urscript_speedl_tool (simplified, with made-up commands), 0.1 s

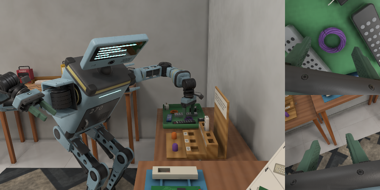R -383 323 871, 77 60 -22, -27 -1 -96, 50. L 274 599 1488, -1 100 1, -71 0 -71, 79. Base. Camera 643, -2 29 96, 100 5 0

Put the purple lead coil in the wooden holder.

right: speedl(in_tool([0.000, 0.000, 0.000, 0.00, 0.00, 0.00]), a=5)
right: rq_move(139)
left: speedl(in_tool([0.003, -0.005, 0.071, 0.00, 0.00, 0.00]), a=5)
left: rq_move(73)
set_base([0.000, 0.000, 0.00])
